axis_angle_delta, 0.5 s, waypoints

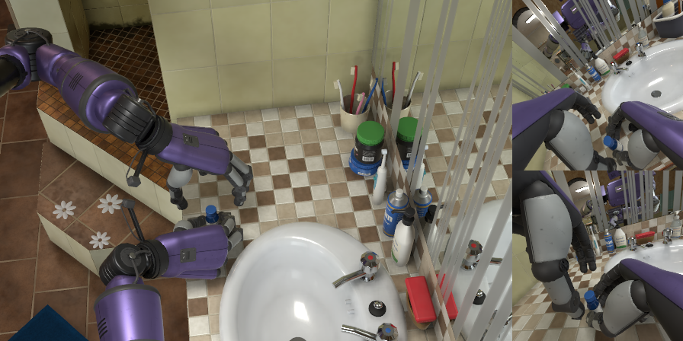R 598 411 892, 17 75 -64, 98 -21 1, 27, tips 26 54 217, 41 107 219, 12 108 219, -18 75 98, -39 73 89. L 598 419 987, 0 0 -100, -100 -4 0, 113, tips 27 -16 218, 41 -155 220, 11 -154 219, -17 -70 116, -37 -68 104. Camera 651 -658 2458, 4 61 -79, 99 -11 -4

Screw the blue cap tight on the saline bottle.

right position: 0.0 0.0 -0.1; gripper: 1.2; thumb: 0.2 2.5 -0.7; index: -0.2 -1.0 -0.3; middle: -0.1 -1.3 -0.6; ring: 0.0 0.0 0.0; little: 0.1 -0.1 0.0
left position: -0.1 0.0 -0.6; rotation: -0.01 0.01 1.00 2.3; gripper: 7.5; thumb: 0.0 -1.7 0.0; index: 0.0 2.3 0.0; middle: 0.0 2.4 0.0; ring: 0.0 0.0 0.0; little: 0.0 -0.1 0.0
